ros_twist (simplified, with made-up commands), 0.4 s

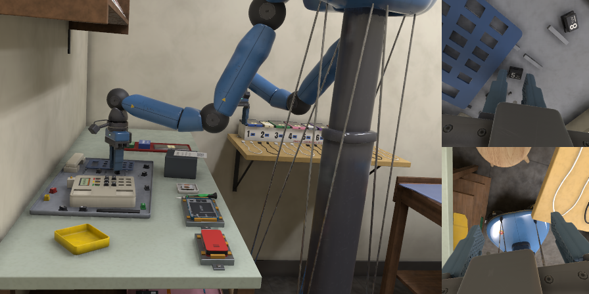R 567 -66 136, 0 0 -100, 0 -100 0, 94. L 371 563 33, 0 0 -100, -100 0 0, 24. Base. Camera -1040 1138 441, 80 -57 -21, -56 -82 8

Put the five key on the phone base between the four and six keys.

right_twist: {linear: {x: 0.000, y: 0.000, z: 0.000}, angular: {x: 0.00, y: 0.00, z: 0.00}}
right_gripper: {position: 0.094}
left_twist: {linear: {x: 0.001, y: 0.001, z: -0.018}, angular: {x: 0.00, y: 0.00, z: 0.00}}
left_gripper: {position: 0.013}
cmd_vel: {linear: {x: 0.000, y: 0.000}, angular: {z: 0.000}}
